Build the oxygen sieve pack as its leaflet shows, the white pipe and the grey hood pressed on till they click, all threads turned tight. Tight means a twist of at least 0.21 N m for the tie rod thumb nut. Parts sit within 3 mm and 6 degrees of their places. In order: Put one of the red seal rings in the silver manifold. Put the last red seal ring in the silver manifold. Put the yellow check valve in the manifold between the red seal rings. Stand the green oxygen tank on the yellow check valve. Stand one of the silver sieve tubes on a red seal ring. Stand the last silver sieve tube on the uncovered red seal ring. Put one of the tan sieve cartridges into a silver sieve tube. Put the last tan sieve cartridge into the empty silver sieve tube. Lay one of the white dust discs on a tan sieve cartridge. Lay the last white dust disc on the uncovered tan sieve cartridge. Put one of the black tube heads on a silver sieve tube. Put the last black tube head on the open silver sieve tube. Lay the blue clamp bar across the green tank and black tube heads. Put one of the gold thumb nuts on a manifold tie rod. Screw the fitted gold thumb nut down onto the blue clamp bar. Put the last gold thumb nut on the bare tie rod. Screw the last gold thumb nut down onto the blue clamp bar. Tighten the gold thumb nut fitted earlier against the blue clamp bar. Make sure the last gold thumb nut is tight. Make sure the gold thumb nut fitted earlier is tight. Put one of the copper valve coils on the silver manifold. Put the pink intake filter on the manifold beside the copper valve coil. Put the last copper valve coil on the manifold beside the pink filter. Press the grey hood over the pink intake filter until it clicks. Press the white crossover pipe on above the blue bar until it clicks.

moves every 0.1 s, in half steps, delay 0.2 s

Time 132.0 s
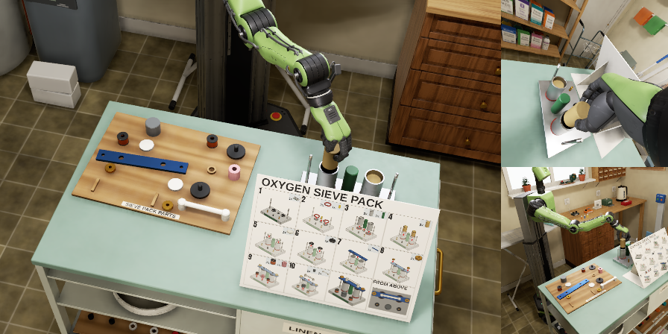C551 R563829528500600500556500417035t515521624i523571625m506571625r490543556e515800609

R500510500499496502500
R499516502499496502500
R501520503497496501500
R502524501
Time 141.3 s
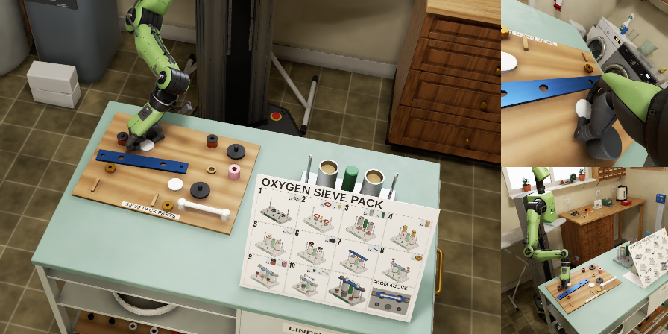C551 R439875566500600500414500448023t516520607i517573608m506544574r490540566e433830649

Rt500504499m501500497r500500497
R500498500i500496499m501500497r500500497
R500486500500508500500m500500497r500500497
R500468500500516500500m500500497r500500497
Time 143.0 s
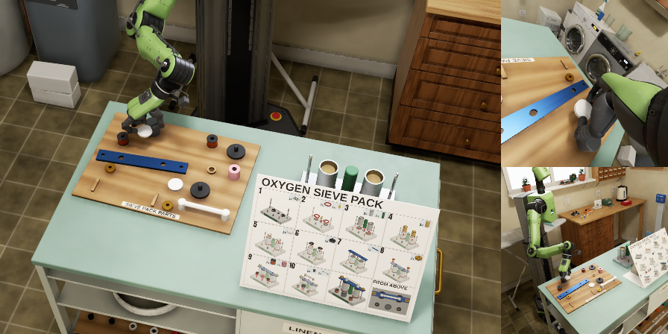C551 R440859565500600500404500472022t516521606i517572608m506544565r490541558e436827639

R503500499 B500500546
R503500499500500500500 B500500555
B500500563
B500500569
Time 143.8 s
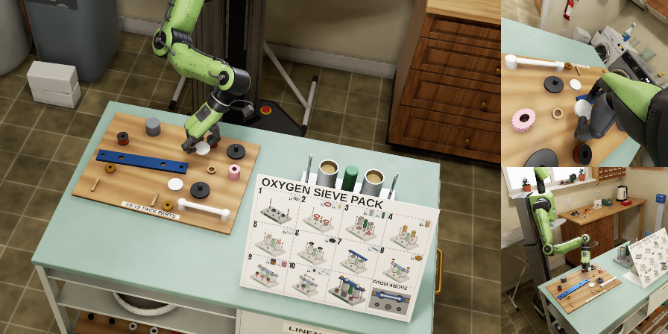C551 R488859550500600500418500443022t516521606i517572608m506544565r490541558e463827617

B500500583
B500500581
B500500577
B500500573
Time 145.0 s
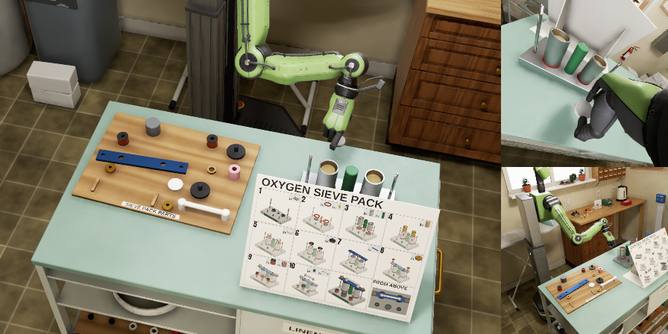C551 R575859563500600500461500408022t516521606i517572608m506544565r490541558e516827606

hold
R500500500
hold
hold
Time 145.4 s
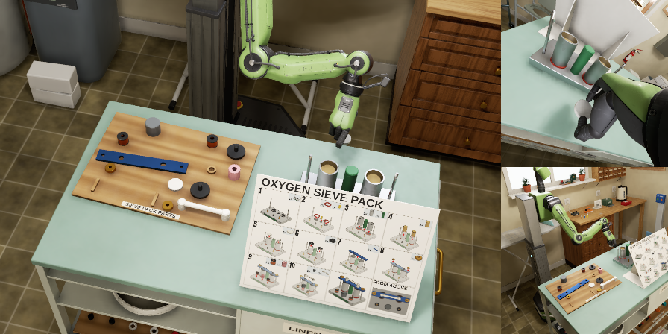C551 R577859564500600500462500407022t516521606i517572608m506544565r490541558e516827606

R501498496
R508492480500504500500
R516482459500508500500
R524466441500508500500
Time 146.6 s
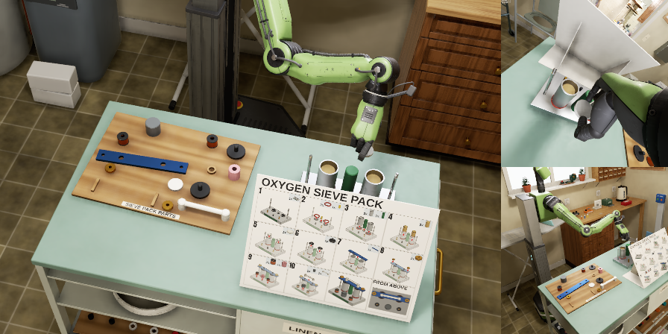C551 R588838534500600501465501406022t516521606i517572608m506544565r490541558e536810594

R517476451498482499500
R510490474498490499500
R504498491498496499500
R500500500
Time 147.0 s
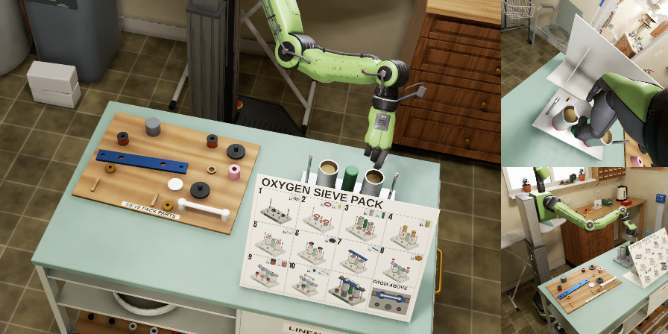C551 R593831522500600501479500402022t516521606i517572608m506544565r490541558e542803591

hold
hold
hold
R502500501
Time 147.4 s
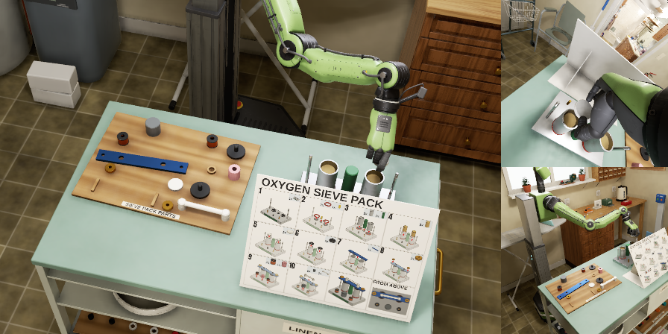C551 R593831522500600500480500402022t516521606i517572608m506544565r490541558e541803591

hold
R501500503
R501500503
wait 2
R500504500
R500518500e502516501
R500536500e502534501
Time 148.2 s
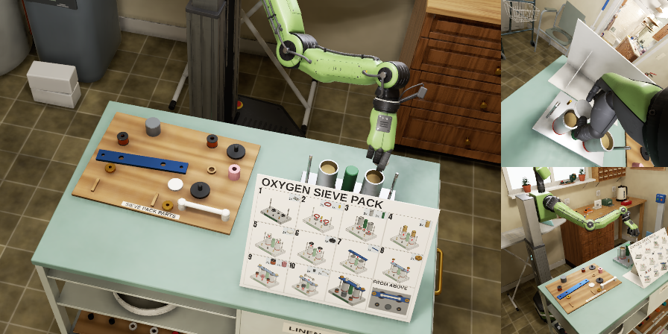C551 R593831522500600500480500402022t516521606i517572608m506544565r490541558e541803591

R502546501e502544501
R502548501e500544500
R500542500e500540500
R500526500e501534498
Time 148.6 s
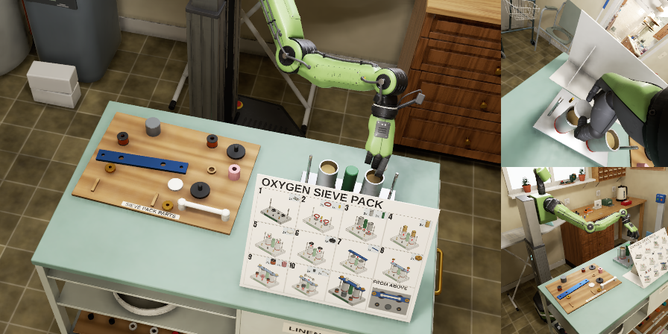C551 R593839522500600500480500402022t516521606i517572608m506544565r490541558e541812591

R500508500e501518496
hold
hold
hold
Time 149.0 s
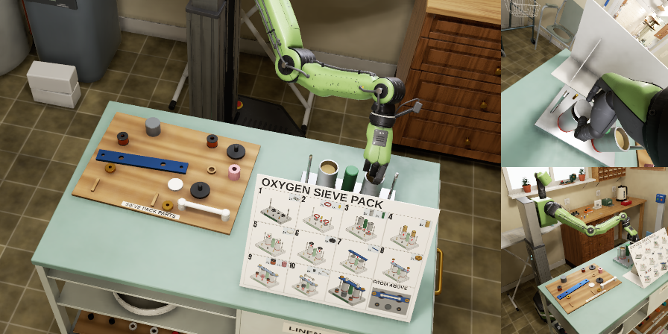C551 R593844522500600500480500402022t516521606i517572608m506544565r490541558e541816591

hold
R497504501499498502500
R496508500
R494510500497496503500
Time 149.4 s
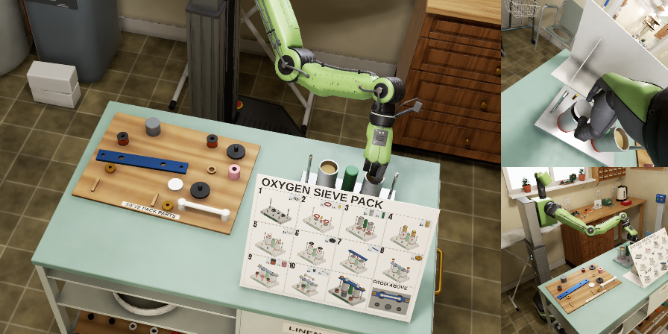C551 R593844522500600500480500402022t516521606i517572608m506544565r490541558e541816591

R496512499
R498514499497498501500
R500514500
R500508500
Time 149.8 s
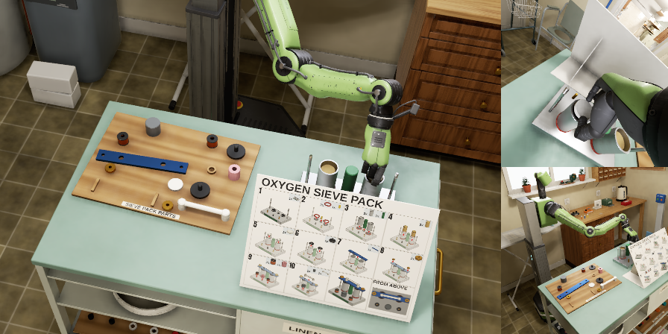C551 R592847522499600498482498402022t516521606i517572608m506544565r490541558e540818591

hold
Rt501502500i501495498r500501500
hold
Rt500502500i500497499
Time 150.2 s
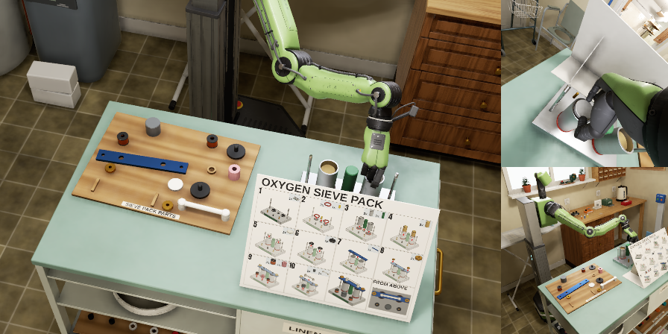C551 R592848522499600498482498402022t517521606i517572608m506544565r490541558e539818592

Rt499501499i500499500
Rt499500499i500501500r500499500
Rt499498499i499503500
Rt498496500i499504500
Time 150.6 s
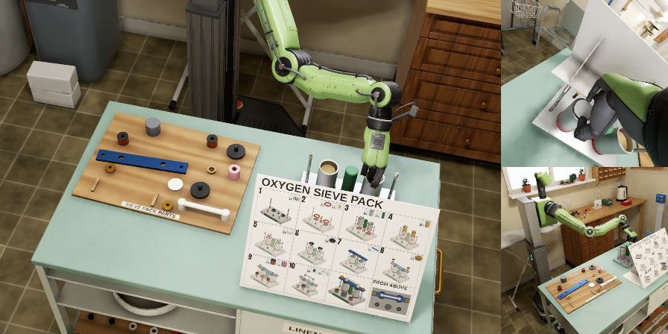C551 R592848522499600498482498402022t517521606i517572607m506544565r490542558e539818592

Rt500497500m500500503r500499503
R500496500i500502500m500500506r500499505
R500474500m500500506r500500505
R502444501m500500505r500500504
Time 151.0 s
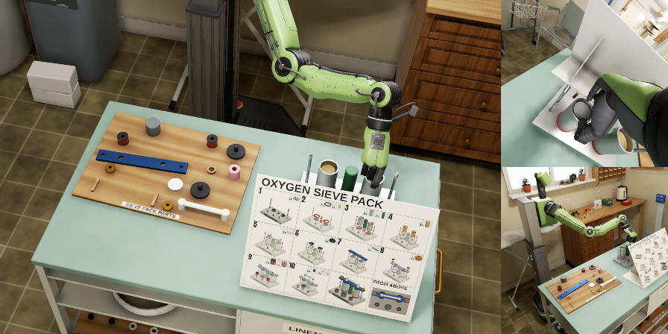C551 R592848522499600498482498402027t516518606i516576607m506544568r490540561e539818592

R502416501500498500500m500500503r500500503
R499398502500494500500m500500502
R498390499500492500500
R500390500502488501500
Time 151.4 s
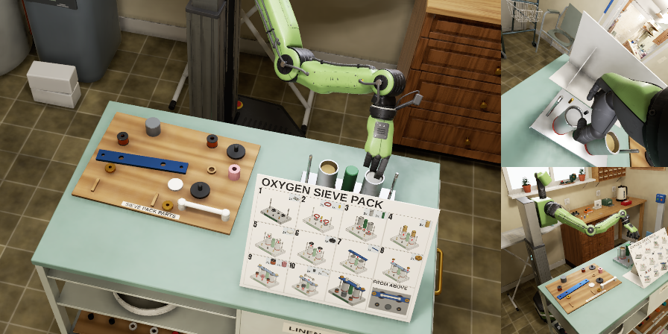C551 R592832521499600498484497401027t516518606i516576607m506544573r490540566e541812589

R500390500502484501500
R499394502500482500500
R499406502500482500500
R499426502500484500500
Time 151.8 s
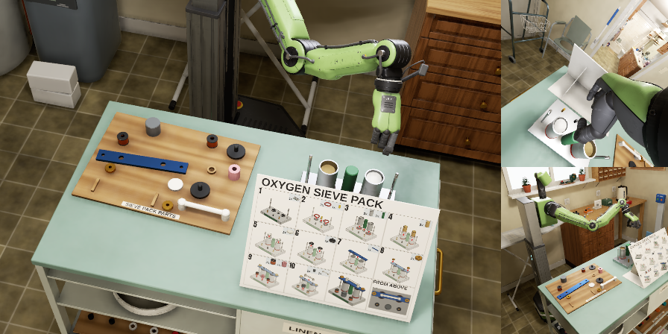C551 R592809521499600498494498400027t516518606i516576607m506544574r490540566e545802586

R500458500500490500500
hold
hold
hold
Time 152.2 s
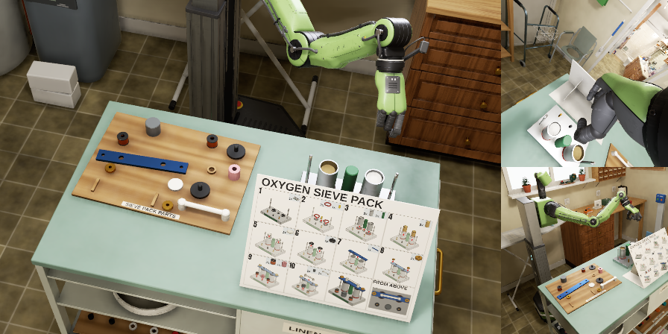C551 R592798522499600498502498400027t516518606i516576607m506544574r490540566e547796585

hold
B500500494
B500500482
B500500468
R494498498 B500500455
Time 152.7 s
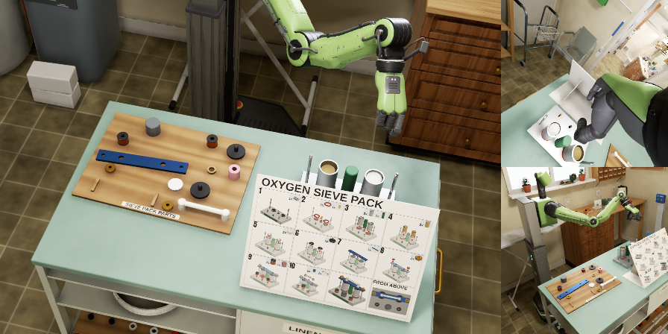C551 R590799521499600498501498400027t516518606i516576607m506544574r490540566e545796584

R494498498 B500500444
B500500435
R498500499 B500500429
B500500424
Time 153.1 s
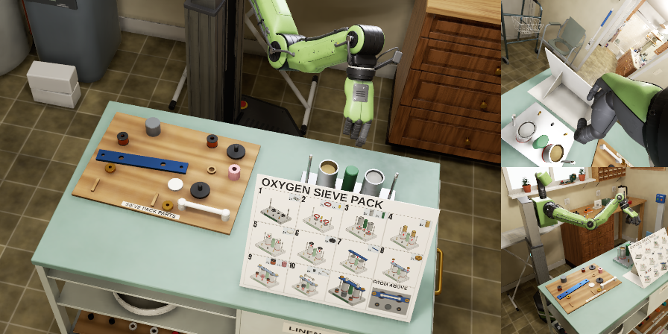C551 R563799511498600498487498401027t516518606i516576607m506544574r490540566e526796580

R497498501 B500500422
B500500422
B500500424
R501500503500500500500 B500500429
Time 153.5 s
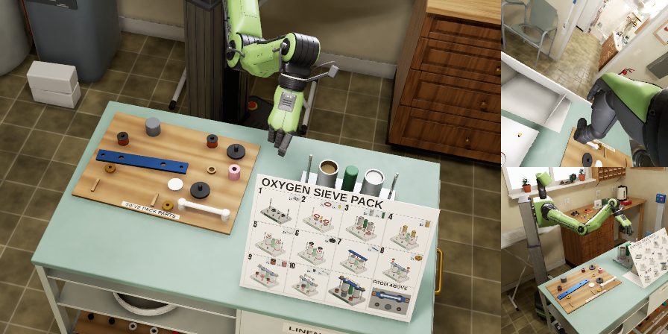C551 R518799504498600499465498406027t516518606i516576607m506544574r490540566e497796580

B500500437
R502500501 B500500446
B500500457
R504500501 B500500469
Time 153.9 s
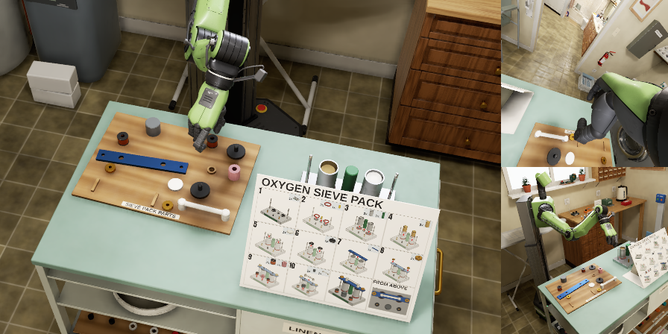C551 R478799507498600499447498415027t516518606i516576607m506544574r490540566e473796585

B500500483
R506502500
hold
hold
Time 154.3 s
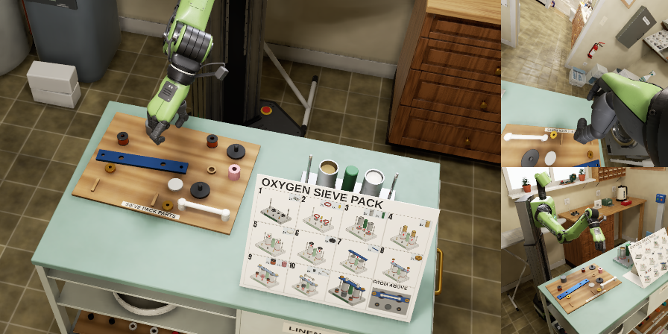C551 R463799510498600499441498419027t516518606i516576607m506544574r490540566e466796587

hold
hold
R499514513500508500500t499497502i499502501
R499532523500518500500
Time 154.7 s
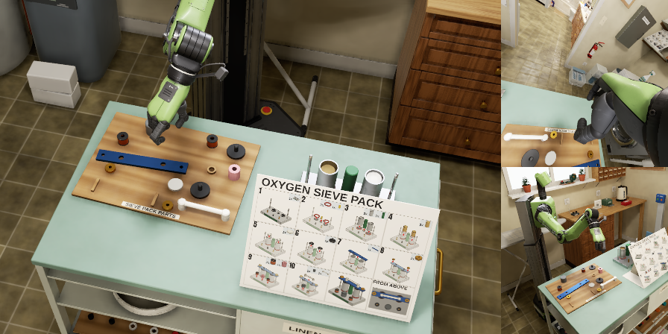C551 R463799510498600499441498419027t516518606i516576607m506544574r490540566e466796587

R499556530500528500500t500498501
R496574531501532498500i500501500
R496586533501534498500
R496592533501536498500
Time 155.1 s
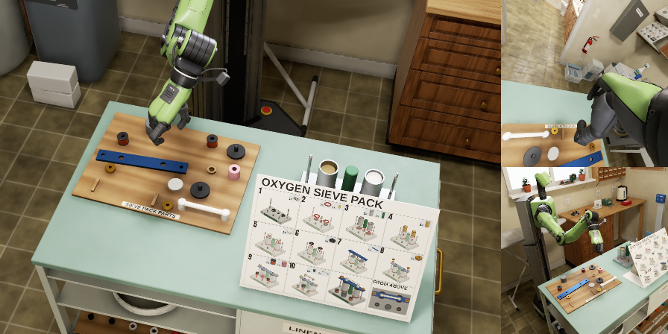C551 R463807515498600499430498429031t516515608i516578608m506544574r490540566e463804591

R498596532501534498500
R498598532501532498500
R497598529501530498500
R497598529501528498500
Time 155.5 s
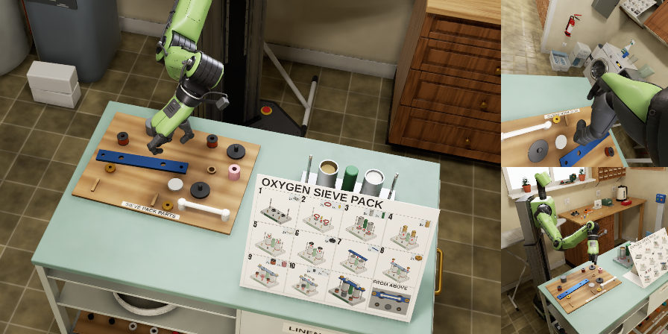C551 R463827521499600500414499448031t516515608i516579608m506544574r490540566e460815597

R498598527501524498500
R498598527500522500500
R498598525500516500500
R498594521500510500500
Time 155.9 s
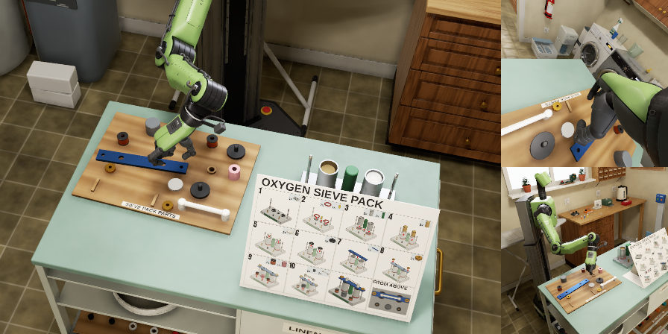C551 R462848527500600500406500466031t516515608i516579608m506544574r490540566e459823603

R499580514
R500562511500498500500
R500532504
R501510503
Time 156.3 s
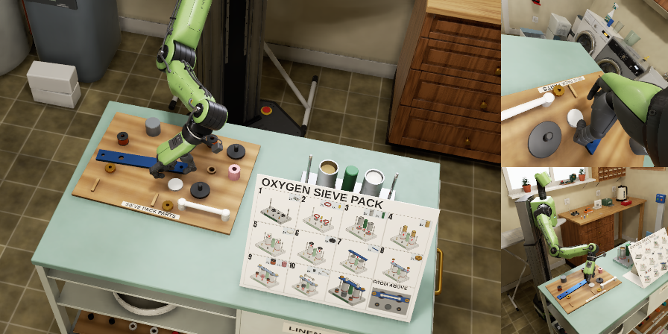C551 R461866531500600500404500472031t516515608i516579608m506544574r490540566e459829608

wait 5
R498500499
hold
hold
hold
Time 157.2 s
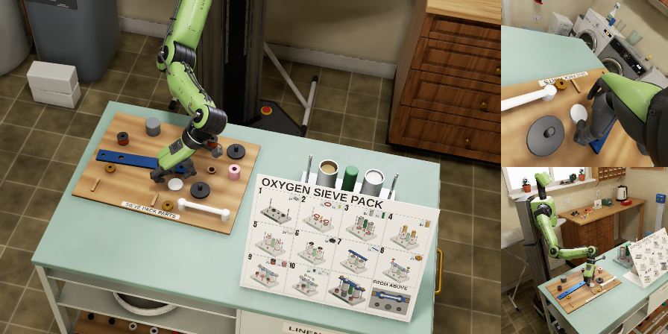C551 R461869531500600500404500471031t516515608i516579608m506544574r490540566e459830608

R502508501500496500500
R503518499500492500500
R503526499500490500500
R502526501500492500500
R502516501500494500500
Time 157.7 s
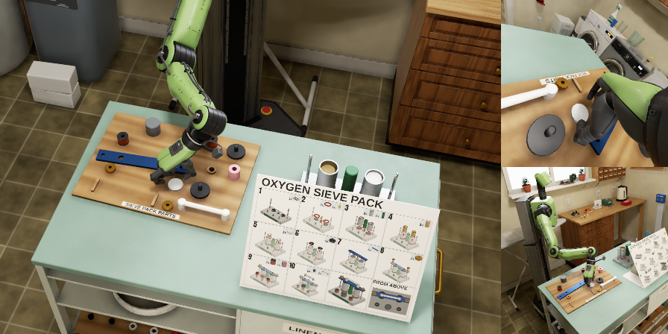C551 R461872531500600500405500468031t516515608i516579608m506544574r490540566e459831610

hold
R500500500
hold
hold
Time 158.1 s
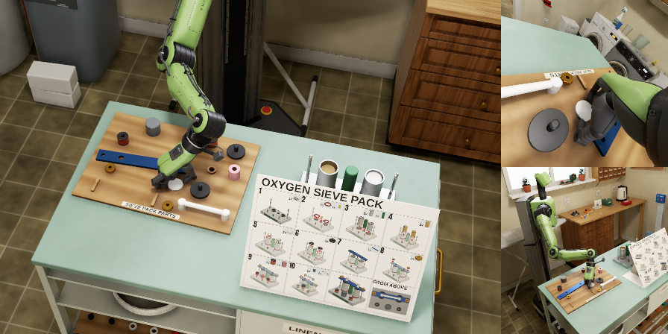C551 R461875531500600500407500464031t516515608i516579608m506544574r490540566e459832610

hold
R500500500t500504499i500495499
R500502500
hold
Rt501505499i501495500
Ri501495500
Ri500498500
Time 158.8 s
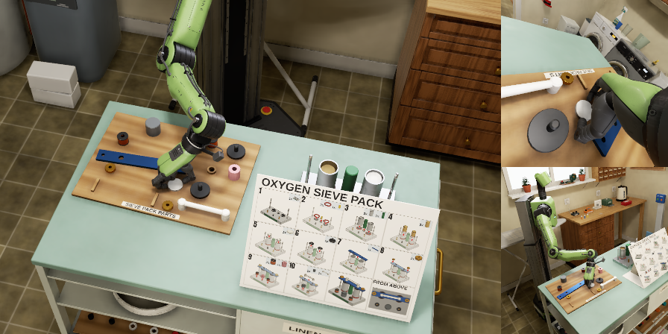C551 R461875531500600500407500464025t516519607i516574607m506544574r490540566e459832610

Rt499500500
Rt499501499i500497498m500500497r500500497
hold
Rt501503499i501496499m500500497r500500497
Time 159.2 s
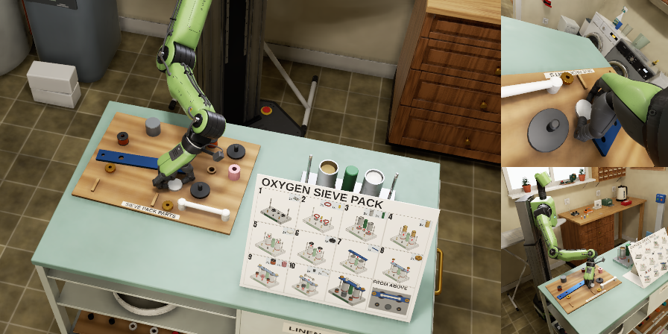C551 R461875531500600500407500464023t516520606i517572608m506544574r490540566e459832610

R502496501m500500497r500500497
R506476500m500500497
R515454500500498500500m500500497r500500497
R535444499500486500500t499503499m500500497r500501498
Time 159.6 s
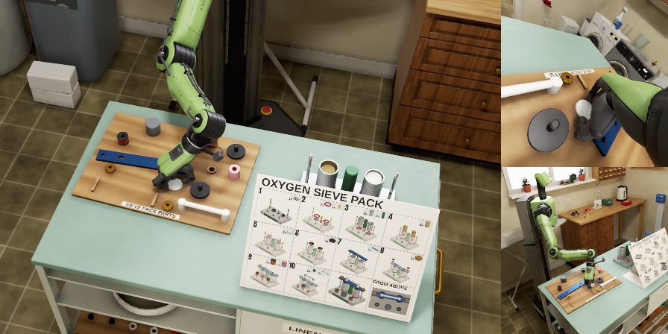C551 R462874531500600500407500464022t517521606i517572607m506544569r490540561e459832610

R550446499500472500500
R559452498500466500500
R559458498500464500500i500495499m500501499r500501499
R562462497502462501500
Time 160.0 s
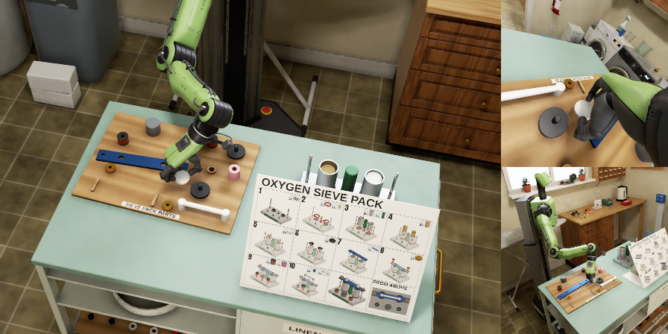C551 R469863531500600499412499452022t517521606i517572608m506544566r490541559e460831609

R564464497502462501500
R565464498500464500500
R566464496500464500500
R568464497500464500500
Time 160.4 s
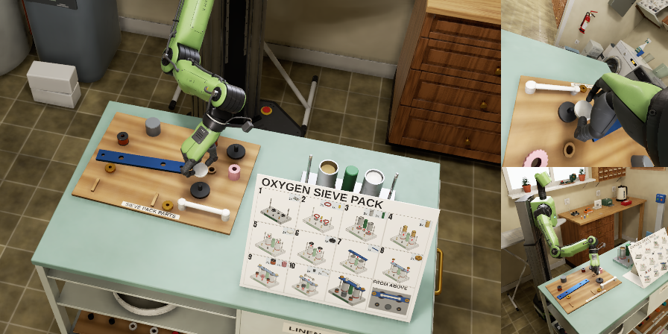C551 R482855531500600500428500430022t516521606i517572608m506545565r490542558e464832608

R571464496500464500500
R572466497500464500500
R574466497500464500500
R576468498500464500500
